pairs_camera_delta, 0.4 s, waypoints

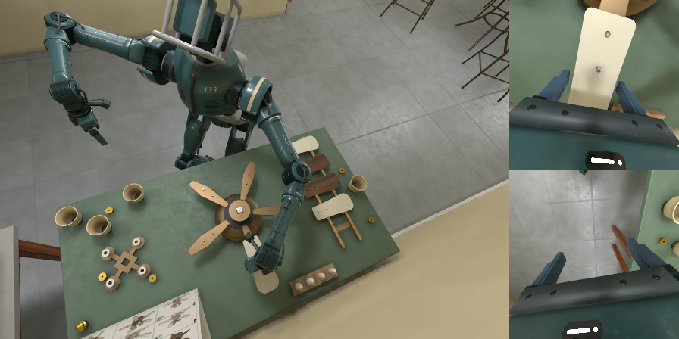R -607 -151 920, -10 42 90, 52 79 -31, 110. L 17 342 874, -10 42 90, 92 -31 25, 84. Base. Camera 1024, 11 -42 -90

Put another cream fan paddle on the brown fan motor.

L: position x=+1 y=-3 z=-5 rotation rx=+0.1 ry=+0.0 rz=+0.0 grip=+1
